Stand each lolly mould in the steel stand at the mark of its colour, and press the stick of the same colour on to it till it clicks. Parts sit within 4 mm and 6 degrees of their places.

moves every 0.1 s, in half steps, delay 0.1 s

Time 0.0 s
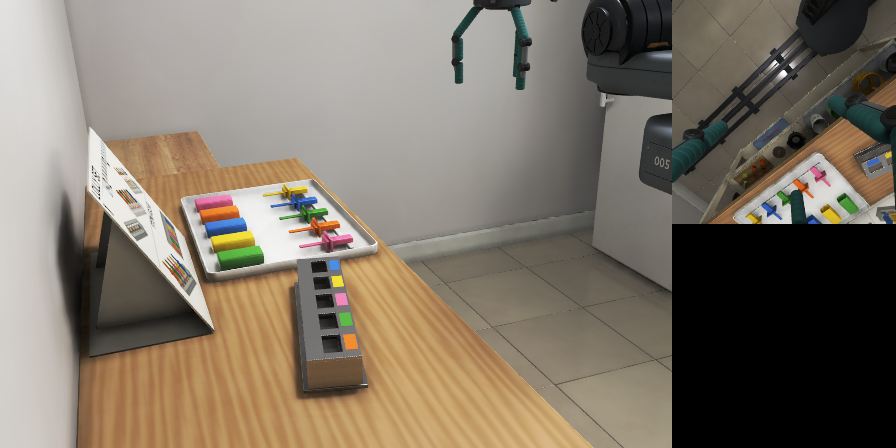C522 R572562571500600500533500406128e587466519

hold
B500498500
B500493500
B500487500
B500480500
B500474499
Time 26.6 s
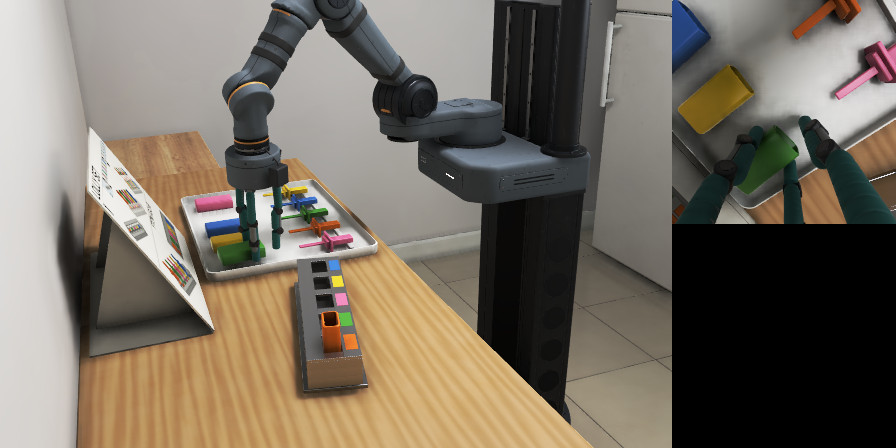C522 R458632556496599514589497545051e496519573

R513472471528472507500
R515474469528474507500
R516474467528474507500
R518476465528472507500
R518478463528472505500
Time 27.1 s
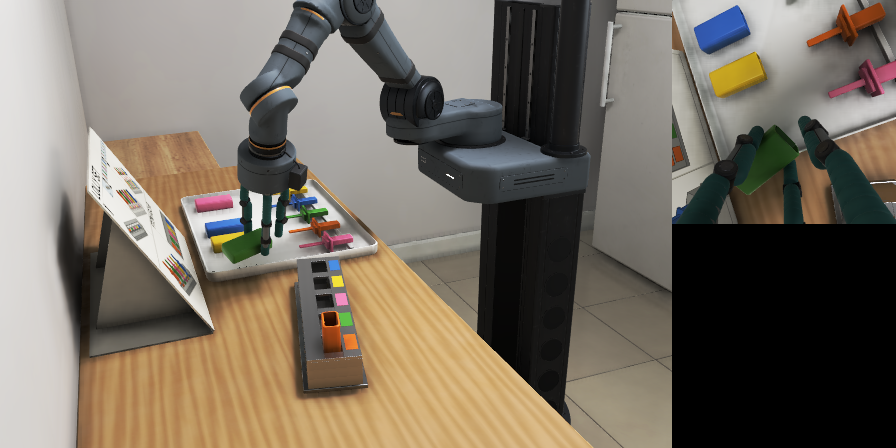C522 R462624548484592536575488565050e504521558

R516478463526472505500
R516480463526474507500
R518480463528474507500
R518482461528472507500
R516482461526472507500
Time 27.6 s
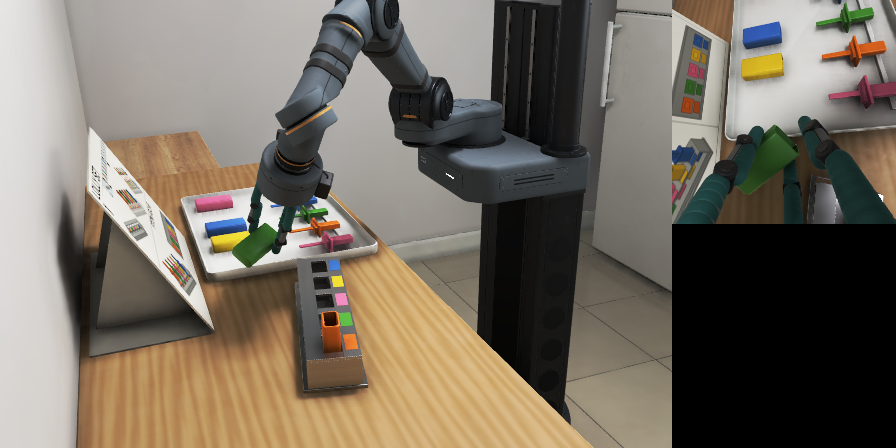C522 R467618537468579552557473577050e514527542

R516482463526472507500
R516484463526474507500
R518484459526474507500
R518484459528472507500
R518484459528472507500
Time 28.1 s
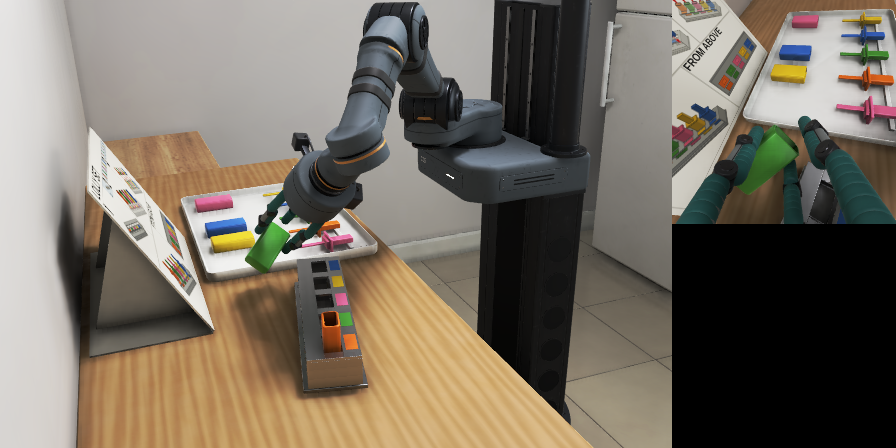C522 R472614526449562559538455581050e525534529

R518486461526474507500
R516486459526474507500
R516486459526472507500
R518486457526472505500
R518486457526472505500
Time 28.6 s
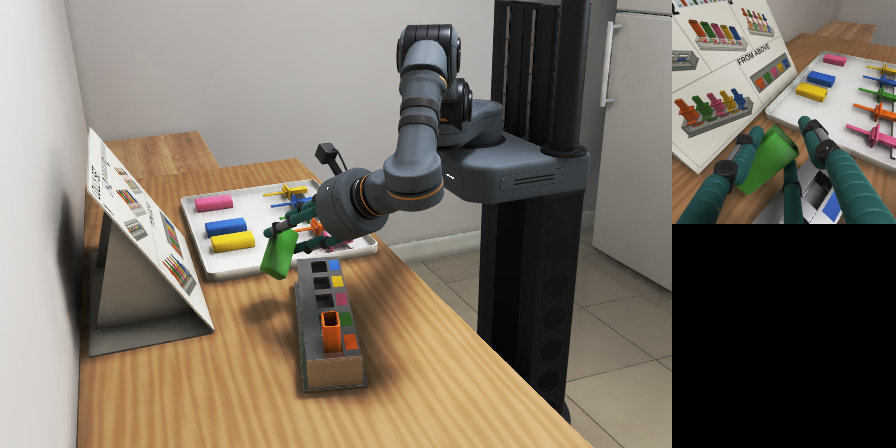C522 R477610515431544557521437574050e537542520

R518488457526474507500
R518488457526472507500
R520490457526472507500
R520490457526472507500
R520490455528474507500
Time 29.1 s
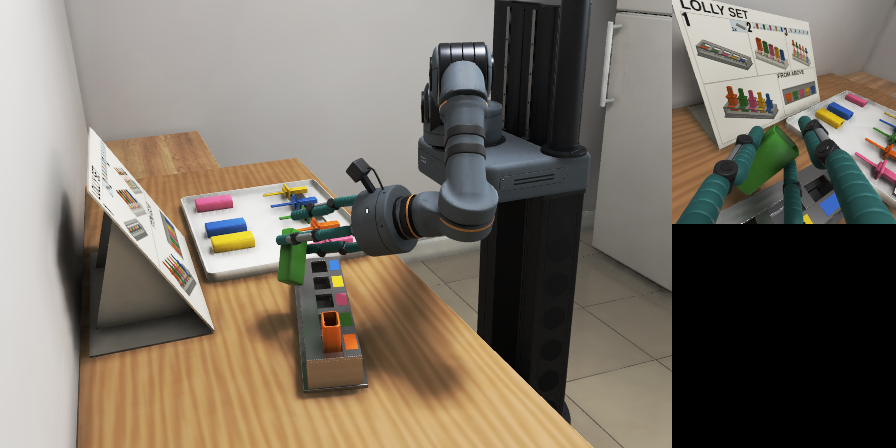C522 R482606503415526545507420560050e548548514

R518492455528474507500
R518492455526472507500
R520492457526472505500
R522494455526472505500
R520496455526474505500
